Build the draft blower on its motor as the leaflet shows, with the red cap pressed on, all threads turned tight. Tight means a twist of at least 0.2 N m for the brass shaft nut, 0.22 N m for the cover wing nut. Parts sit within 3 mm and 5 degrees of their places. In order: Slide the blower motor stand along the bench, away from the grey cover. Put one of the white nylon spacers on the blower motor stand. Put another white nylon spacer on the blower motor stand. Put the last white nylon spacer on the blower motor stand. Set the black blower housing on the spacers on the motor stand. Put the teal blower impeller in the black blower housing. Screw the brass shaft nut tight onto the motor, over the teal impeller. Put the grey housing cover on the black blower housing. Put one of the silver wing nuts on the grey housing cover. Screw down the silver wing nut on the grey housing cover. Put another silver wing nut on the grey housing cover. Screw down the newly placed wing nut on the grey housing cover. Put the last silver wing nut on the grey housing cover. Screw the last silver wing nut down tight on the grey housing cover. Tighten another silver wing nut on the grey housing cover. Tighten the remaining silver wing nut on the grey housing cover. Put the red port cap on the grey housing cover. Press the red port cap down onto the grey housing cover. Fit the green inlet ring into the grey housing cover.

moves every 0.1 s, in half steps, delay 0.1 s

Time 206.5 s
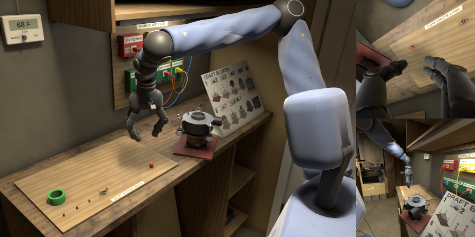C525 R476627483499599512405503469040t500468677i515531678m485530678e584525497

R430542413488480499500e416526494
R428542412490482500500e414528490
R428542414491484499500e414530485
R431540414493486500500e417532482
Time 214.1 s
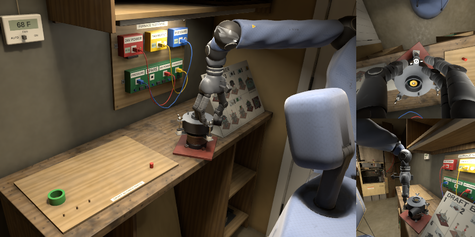C525 R537623514500600500417500445038t500469677i515531678m485528678e647538512

Ri500499500
hold
R503496485
R508494461e512498494
R501494447e506494492
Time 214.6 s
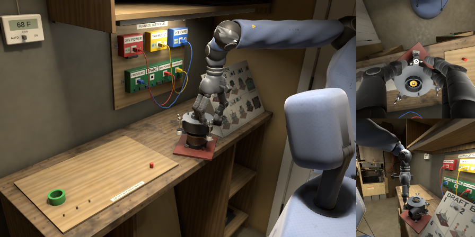C525 R537623513500600500417500445040t500468676i515531678m485530678e647538512

R481496447500498500500e485492497
R465498463e470492501
R462498480e469494502
R464498496e472496505
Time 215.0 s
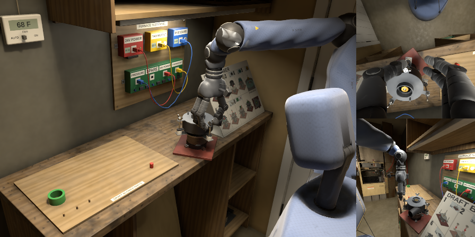C525 R534622504500600501417501444040t500468676i515531678m485530678e644535510

R468498507
R474498519
R482498529
R496498534t500501500
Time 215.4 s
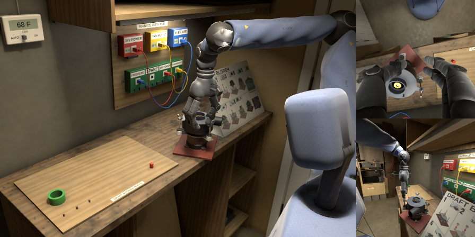C525 R527622505500600500417500444040t500468676i515531678m485530678e638533510

R510498534
R521498525e524508505
R528498515t500497501e530508502
R533498502t500496501e533510502
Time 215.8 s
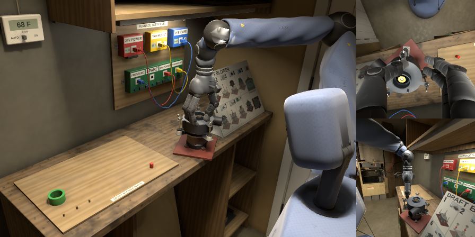C525 R528622512500600500417500444037t500471676i515531678m485530678e639535511

R533498489
R527498475t500496501
R519496467t500496501
R508496461
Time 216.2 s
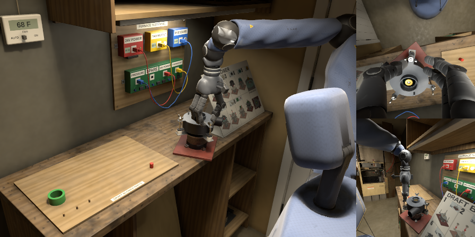C525 R534623511500600500417500444040t500468677i515531678m485530678e645536511

R494498461
R482498467t500501500
R472498477t500503500e477492498
R468498490t500504499e474492499
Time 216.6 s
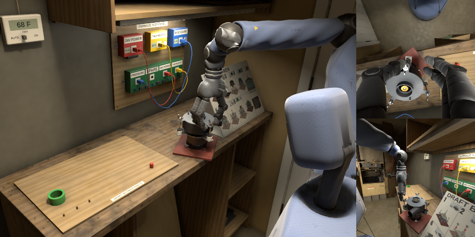C525 R534623504500600501417500444045t500463678i515531678m485530678e644535510

R466498503t500506499e473496503
R471498516t500506499
R480498528t500506499
R491498533
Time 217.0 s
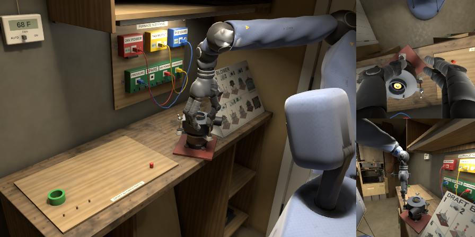C525 R527623505500600500417500444041t500467677i515531678m485530678e638533510

R506498533
R516498529t500498500
R526498519e527510504
R533498506t500495501e533508502
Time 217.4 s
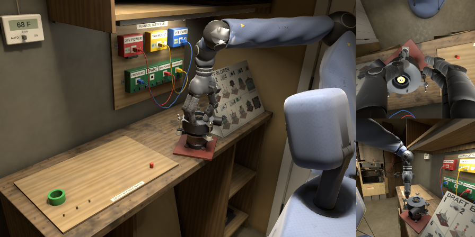C525 R527623512500600500417500444035t500473676i515531678m485530678e639535511

R535498493t500494501e536510501
R530498479t500493501e529510501
R522498469t500494501e520506500
R510498463e511502498
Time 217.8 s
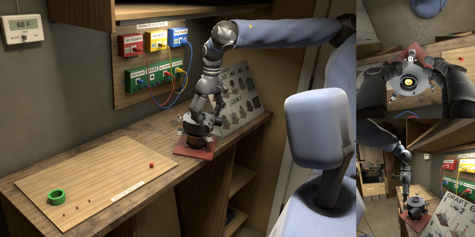C525 R534623512500600500417500444039t500469676i515531678m485530678e645536511

R498498462
R486498465
R474498474t500502500
R469498485t500504500
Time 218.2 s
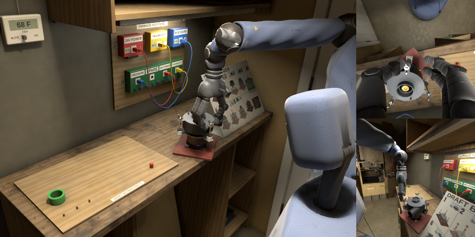C525 R534623505500600501417500444045t500463677i515531678m485530678e645535510

R467498498t500505500
R470498511t500506499
R475498524t500506499e485500504
R487498532t500504499
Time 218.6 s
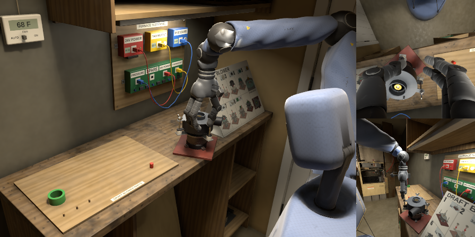C525 R528623504500600500417500444042t500466677i515531678m485530678e638534510

R502498536
R514498532
R525498523
R530498509t500496501
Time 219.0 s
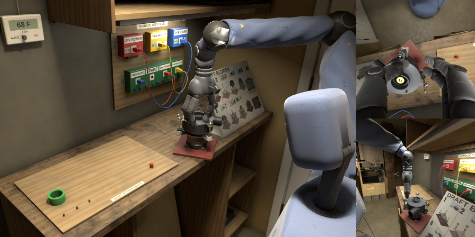C525 R527623512500600500417500444035t500473676i515531678m485530678e638534511

R532498496t500495501
R532498483t500494501e531506498
R525498471t500495501e525502496
R514496463t500495501
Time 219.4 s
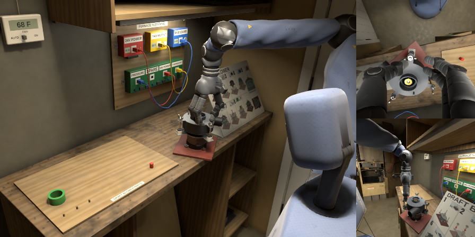C525 R534623512500600500417500444038t500470676i515531678m485530678e645536511

R501496461
R488498465
R477500471t500502500
R470498481t500504499
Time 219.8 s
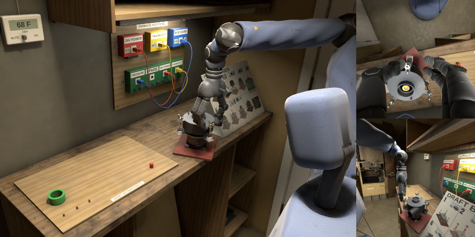C525 R535623505500600501417500444045t500463677i515531678m485530678e645535510

R467498494t500505499
R469498510t500506499e477496501
R475498521t500506499
R483498530t500504499
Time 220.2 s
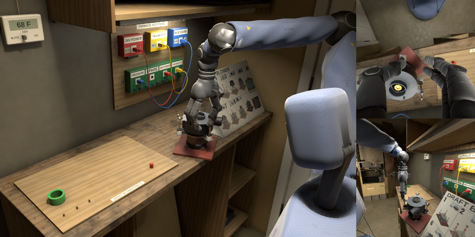C525 R528623504500600500417500444042t500466677i515531678m485530678e639533510

R497498535
R510498531
R521498525t500498501
R530498514t500496501
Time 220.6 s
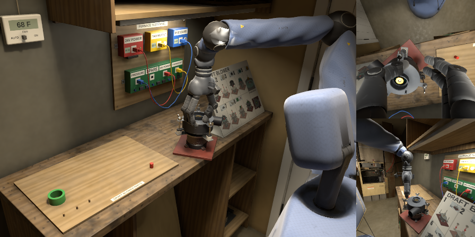C525 R527623511500600500417500444035t500472675i515531678m485530678e638534511

R533498502t500495502e534508500
R534498487t500494502
R529498474
R516498467t500496501
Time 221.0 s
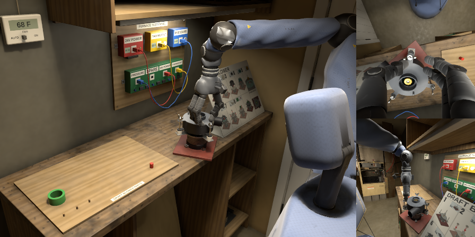C525 R533623512500600500417500444038t500470676i515531678m485530678e645536511

R506496465t500497500
R499496470
Rt500501499
R499498494t500503499
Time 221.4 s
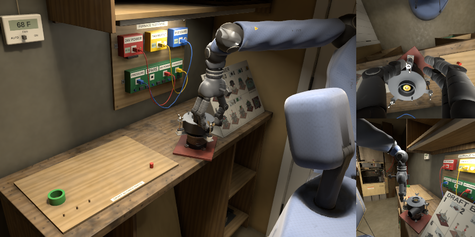C525 R536623506500600501417500444044t500464677i515531678m485530678e646536510

Rt500504499
Rt500505499
R500492497t500501500i500491500m500492500
R503484502i500488500m500488500
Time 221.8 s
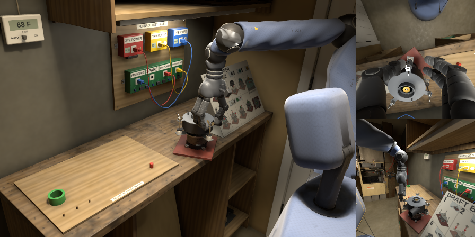C525 R536623506500600500417500444043t500464677i515531678m485530678e646536510

R505476503500498500500i500488500m500488500
R504476501500494500500t500505499i500498499m500498499e508492489
R501480498500476500500t500519495i500491496m500492496e505490486
R500488500500450500500t500504500i500496500m500497500e503494490
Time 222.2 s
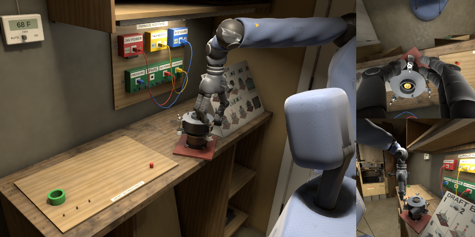C525 R536620507500600500418500442031t500466677i515519678m485519678e647535509

R499494502502428501500t500507501i500497501m500498501e503496492
R500496503503416500500t500507502i500499502m500500502
R502496501503408500500t500508498i500495498m500496499e503492492
R500498500500404500500t500501500i500499500m500500501
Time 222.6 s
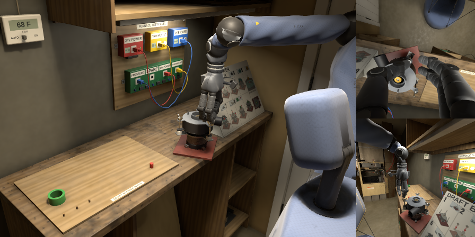C525 R536618508500600500455500411017t500477677i515516678m485517678e647533506

R500496500500404500500t500502500i500499500m500499500e504494491
R502498501500406500500t500514495i500490496m500490496
R502496501502406501500t500501501i500501501m500499500e505492486
R502496501502404501500t500503499i500498499m500496499
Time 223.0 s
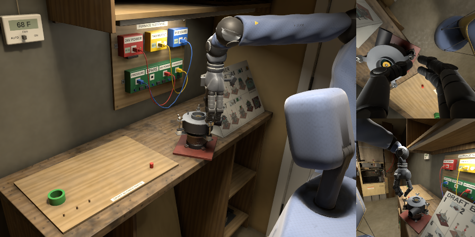C525 R536618509500600500524500403006t500484675i515512677m485514677e648531504

R502496501502406501500t500495503i500506502m500505502e502490487
R499496502500416500500i500504501e500500500
R499496502500436500500e499516522
R502498501502458501500
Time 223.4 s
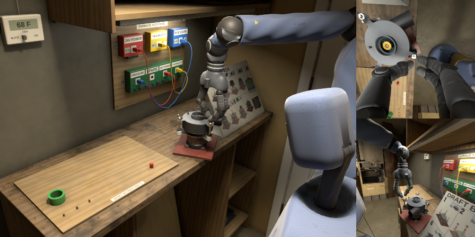C525 R536618510500600500580500440006t500484676i515513677m485513677e648529501

hold
R501496496501496498500
hold
R498498496500500500500
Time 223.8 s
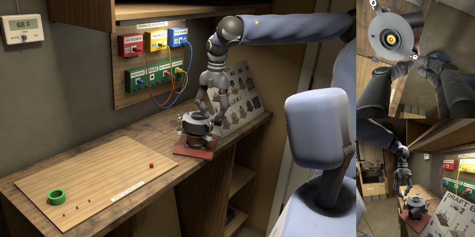C525 R537618510500600500590500456008t500484676i515515678m485515678e648530503

R501500498500494500500
R503502500500484500500
R503504500500474500500
R503506500500468500500
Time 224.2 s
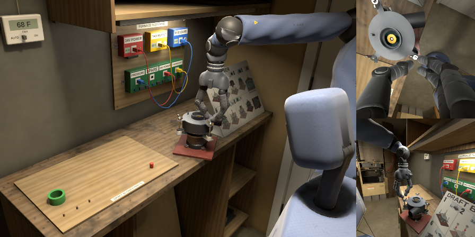C525 R537618510500600500592500461008t500484676i515515678m485515678e648530503

R503508500500468500500
R503510500502472501500
R503512500502478501500
R501516498e502520521
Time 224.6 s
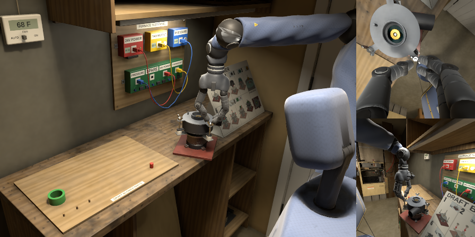C525 R537621511500600500599500483008t500484676i515515678m485515678e649531504

R498514499500516500500e499524529
R496508499500556500500e496520526
R494500498500586500500e494514518
R494498498500596500500
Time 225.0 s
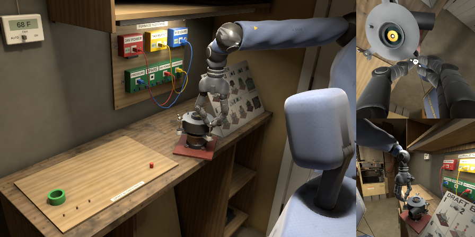C525 R537624511500600500595500470008t500484676i515515678m485515678e648534508

R497498500500596500500e496512517
R498496503500596500500
R498496503500598500500e497512515
R499498504498596499500
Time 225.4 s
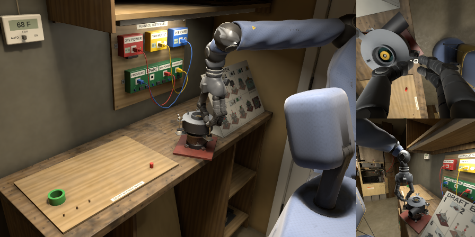C525 R536624512500600501552501415009t500483677i515515678m485515678e647536511

R500498503500596500500e499512512
R500498503500598500500
R502496501500598500500t500499500e501512513
R502498504500596500500
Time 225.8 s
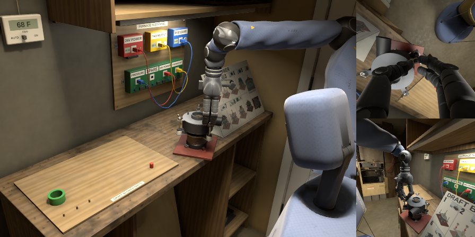C525 R535624513500600500482500402009t500484677i515515678m485515678e646539513

R503498502500596500500e502510511
R504498501500596500500e505508506
R504496501500598500500i500500501e506506502
R504496501500596500500e506504502
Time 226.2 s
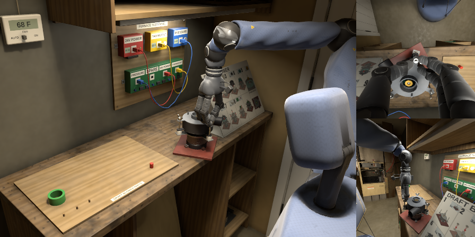C525 R536624514500600500422500438009t500483676i515515678m485515678e646540515

R506496499500596500500e508504503
R506498499500598500500e508504503
R507498497500598500500t500501500e509504501
R505498496500598500500e509504501
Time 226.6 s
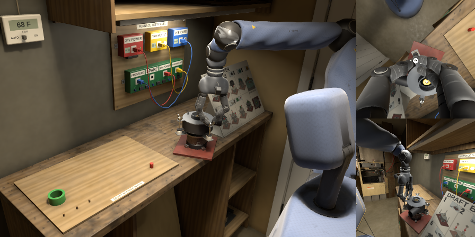C525 R537624515500600500400500505010t500482677i515514678m485515678e647540515

R504498498500572500500
R501498498500532500500t500502500
hold
Ri500502500
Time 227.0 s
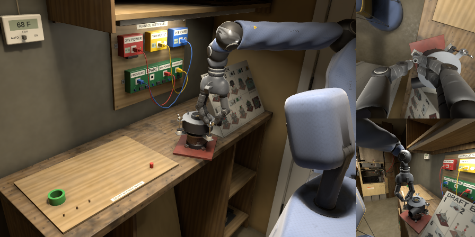C525 R538624515500600500415500553010t500482677i515514678m485515678e648541515

Rt500503499
R500498497500514500500e503502500
R501498496500534500500i500502500
R501498496500536500500t500503499
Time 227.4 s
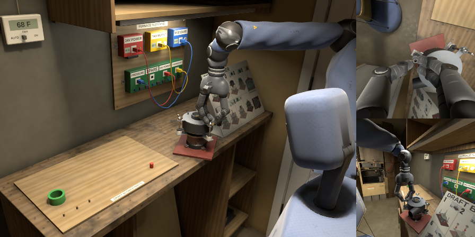C525 R538624514500600500419500559009t500483677i515514678m485515678e648540515

Re503502502
Rt500503499
Ri500502501
hold
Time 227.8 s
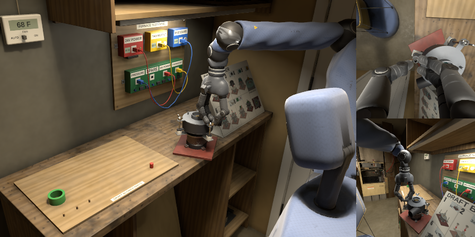C525 R539624514500600500427500568009t500483677i515515678m485515678e649540514

R500496497502512501500i500502501
R501496496500526500500
R501498496500526500500t500504498e502502501
R498498496
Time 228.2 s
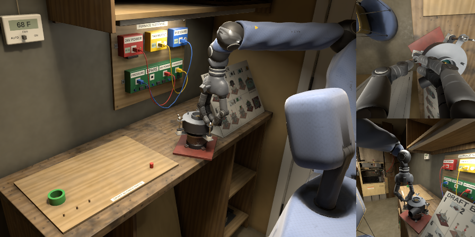C525 R539624514500600500435500576009t500483677i515515678m485515678e649541515

hold
hold
R497496498501484498500t500503499
R496494499501468498500
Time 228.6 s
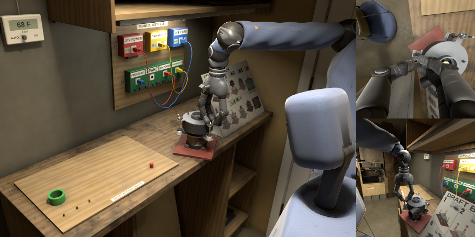C525 R539624514500600500436500577009t500484676i515515678m485515678e649540514

R496492499500466500500
R498486499500474500500i500501500
R500472497500486500500i500499499e504486483
R499464494500492500500t500501500e504478473
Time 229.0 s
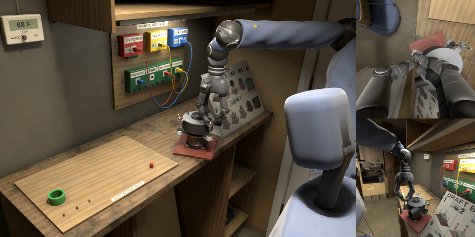C525 R538622514500600500421500562007t500486676i515516679m485515678e648539514

R499472494502482501500t500498501i500499500e504484481
R498486496502462501500t500497501e503492492
R499496494500436500500e502496494
R500498493500414500500
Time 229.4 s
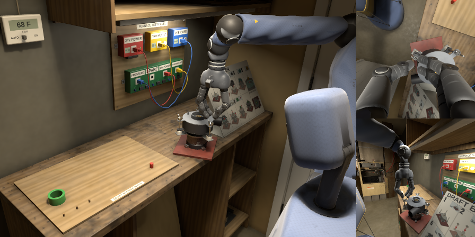C525 R538618514500600500410500544008t500484676i515515678m485515678e648535509

R499496492500406500500e501494491
R497496493500404500500
R497496493502404501500e501490488
R499498494502404501500
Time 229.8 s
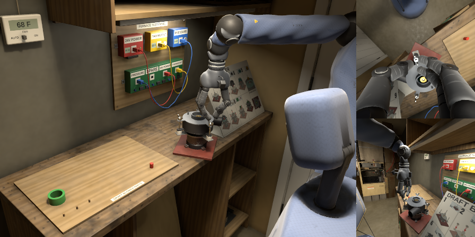C525 R538618513500600500403500475009t500484676i515515678m485515678e648534507

R499496492502404501500e502490487
R499498494500404500500
R497498493500404500500
R497498493502404501500e502492487
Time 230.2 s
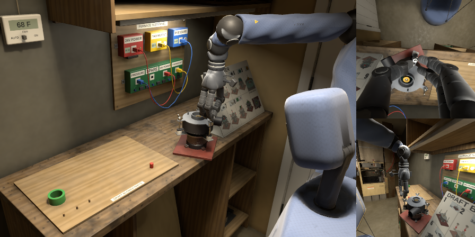C525 R537618512500600500444500417009t500484676i515515678m485515678e649531504

R500496493502404501500
R500496493503406500500
R499498494501404498500
R497498493500404500500
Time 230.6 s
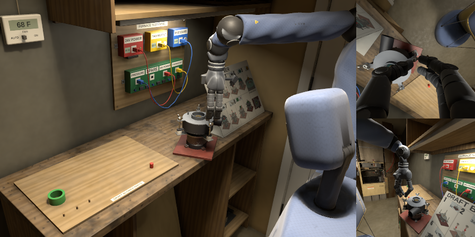C525 R537618511500600501511500401009t500484676i515515678m485515678e649529501

R497498493500404500500
R499498492502404501500
R499498492502404501500e502502504
R497498493500422500500e500516524
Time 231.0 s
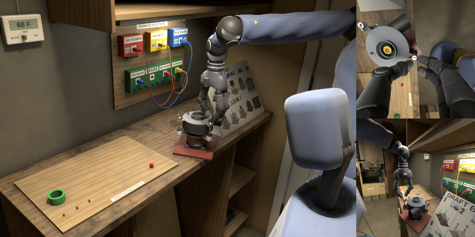C525 R537618510500600500574500433009t500484676i515515678m485515678e648528499

R499500494500444500500e497524532
R500500497500470500500
R501496496500490500500
hold
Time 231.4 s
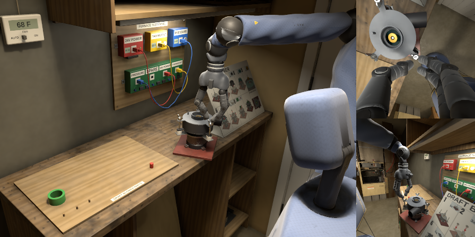C525 R536618510500600500593500463009t500484676i515515678m485515678e648530503

hold
R502512501500498500500
R504524505
R502526504
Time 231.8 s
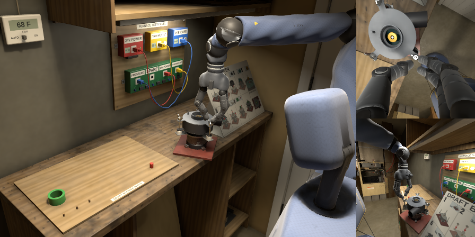C525 R537620510500600500593500464009t500484676i515515678m485515678e648531503

R500520500500504500500
R498510499500532500500
R497500498500564500500e498510513
R496496499500578500500
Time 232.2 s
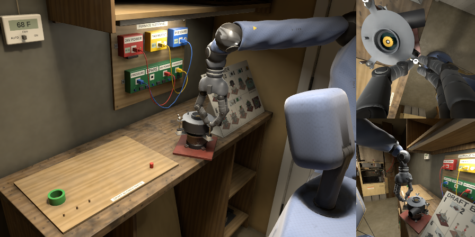C525 R537624511500600500586500450009t500484677i515515678m485515678e648533507

R496496499500576500500
R497498500500548500500
hold
hold
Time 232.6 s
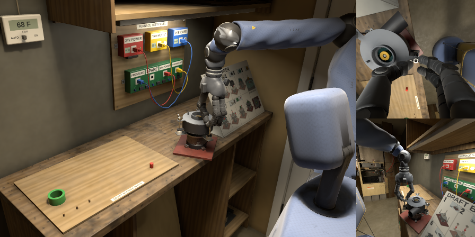C525 R536624512500600500557500418009t500483677i515516678m485515678e647535509

hold
R501498498500516500500i500499499e503500500
R500498500500530500500
R501498498503524500500t500501500
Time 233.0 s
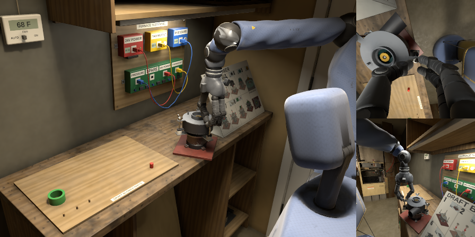C525 R536624512500600500552500414009t500483677i515516678m485515678e647535509

Ri500498500
hold
hold
R503498500500518500500
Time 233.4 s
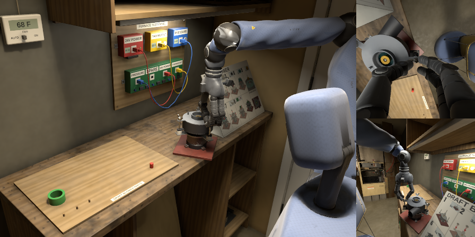C525 R536624512500600501546501411009t500483677i515516678m485515678e647535509

R502498501500530500500
R502498501500524500500i500498499
R501498498
hold
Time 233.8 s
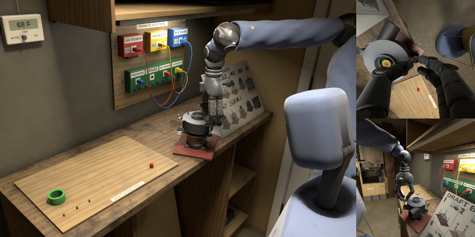C525 R535624512500600501533501406009t500484677i515516678m485515678e646535510

hold
R501498498500518500500i500497499
R503498500500530500500t500501499e504506505
R503498500500522500500
